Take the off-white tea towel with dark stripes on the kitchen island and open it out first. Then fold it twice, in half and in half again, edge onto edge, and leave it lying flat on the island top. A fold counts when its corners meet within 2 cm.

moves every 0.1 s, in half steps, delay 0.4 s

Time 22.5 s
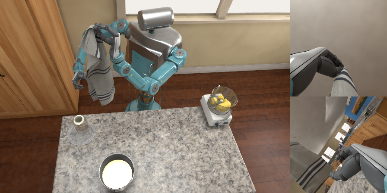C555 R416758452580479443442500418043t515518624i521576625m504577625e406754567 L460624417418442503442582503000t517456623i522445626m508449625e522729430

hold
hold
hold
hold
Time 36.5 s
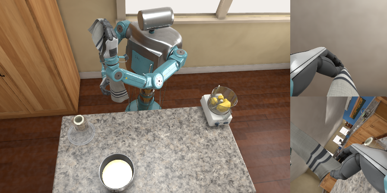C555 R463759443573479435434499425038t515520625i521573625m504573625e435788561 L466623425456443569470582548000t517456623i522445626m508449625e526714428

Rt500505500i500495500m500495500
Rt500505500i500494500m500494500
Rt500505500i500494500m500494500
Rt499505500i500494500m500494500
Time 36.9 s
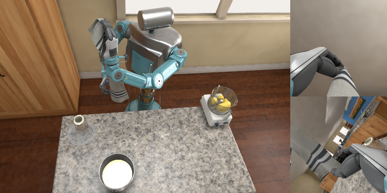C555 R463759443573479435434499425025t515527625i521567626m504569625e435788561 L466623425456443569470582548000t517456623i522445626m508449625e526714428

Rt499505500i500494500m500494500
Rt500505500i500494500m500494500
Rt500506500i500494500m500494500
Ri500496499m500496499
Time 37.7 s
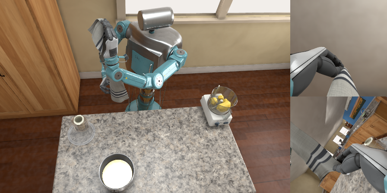C555 R463759443573479435434499425000t515539625i521553626m504555626e435788561 L466623425456443570470582548000t517456623i522445626m508449625e526714428

Ri496475487m500489494
hold
Rt505536480
Ri497474486
Rt505537480
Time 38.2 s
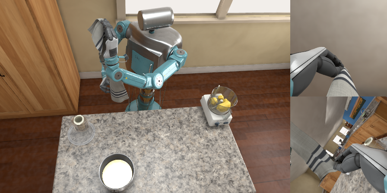C555 R463759443573479435434499425000t516542624i522551626m507551625e435788561 L466623425456443570470582548000t517456623i522445626m508449625e526714428

hold
Rm503490495
hold
hold
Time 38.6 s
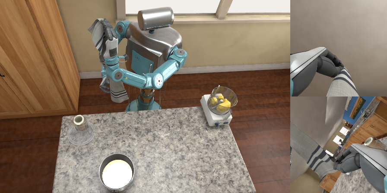C555 R463759443573479435434499425000t515542624i521551626m502549624e435788561 L466623425456443570470582548000t517456623i522445626m508449625e526714428

R488478501486498507500 L513536489492502502500
R474456503471496515500m503490494 L525572475486504501500
R468448501467496517500 L529590467484506501500
R468448501467496517500 L531588469484506503500
R468448505465498518500 L531586473482506503500
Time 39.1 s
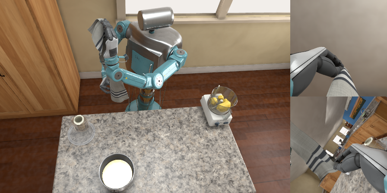C555 R463759443573479435434499425000t515542624i521551626m502549624e435788561 L466623425456443570470582548000t517456623i522445626m508449625e526714428

R468448505465498518500 L531586473482506503500
R468446503465496518500e477474473 L529588471482506503500
R470446501465496516500e481476469 L527588473482506503500
R470448503465496516500e482474465 L521586477482504501500
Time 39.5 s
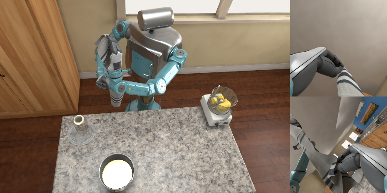C555 R457749443578474443437475426000t515543624i521551626m503549624e426781558 L472640420459450576470586541000t517456623i522445626m508449625e532722424

R468448503465498518500 L515584481484504501500
R468446503465498518500 L507582484486506501500
R468446501465496516500 L501576488492504498500
R468446503465496516500 L498564494504502490500
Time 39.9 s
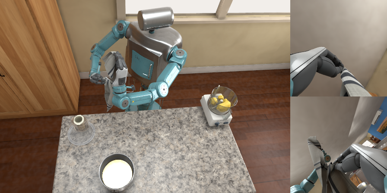C555 R451737444583471451444449435000t515543624i521551626m503550625e420775552 L478659414463459584469590530000t517456622i522445626m508449625e535727422

R470446503465498518500 L498554496517500481500
R470444501465498518500 L496548500523498477500
R470444501465498516500 L492546502525498477500
R470446503465496516500 L488546501525498477500
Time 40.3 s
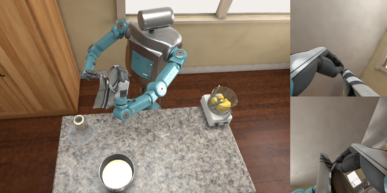C555 R444726445587471461454427449000t514543624i521551626m503550625e417768544 L480677411466467588470593523000t517456622i522445626m508449625e532728423

R474446501467496519500 L488546501525498477500
R476444497467498519500 L488546501525498477500
R478444497465498516500 L486544503525498477500
R482444495465496516500 L482544505523498477500
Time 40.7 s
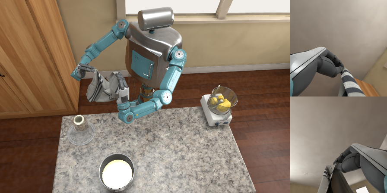C555 R438715446592474470465411470000t514543624i521551626m503550625e416760533 L479688410460460582484592537000t517456623i522445626m508450625e544746421

R484444493467498517500 L480544505523498477500
R488440493473504515500 L482544505525498477500
R492436494481512511500 L482544507525498477500
R494428490490524504500 L482542507523498477500
